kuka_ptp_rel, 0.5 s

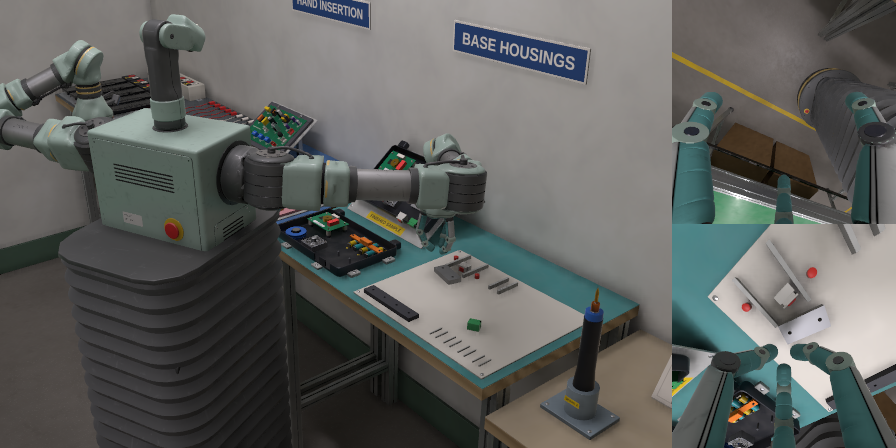R joints 81 63 -89 97 -126 100 9, 477 -396 852, 0 0 -100, -100 8 0, 18, tips 0 -17 147, 15 8 146, -15 8 147. L joints 113 97 -79 138 -128 151 -72, 219 421 1041, 0 0 -100, 56 -83 0, 142, tips 0 82 147, 71 -41 147, -71 -41 147. Torso joints 329. Base. Camera -1076 -988 1711, 78 44 -44, 48 -88 -2

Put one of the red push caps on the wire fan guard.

R: PTP_REL {A1 0.39, A2 2.86, A3 -1.01, A4 -8.80, A5 2.24, A6 -2.07, A7 -16.35}
R: GRIP(17.9)
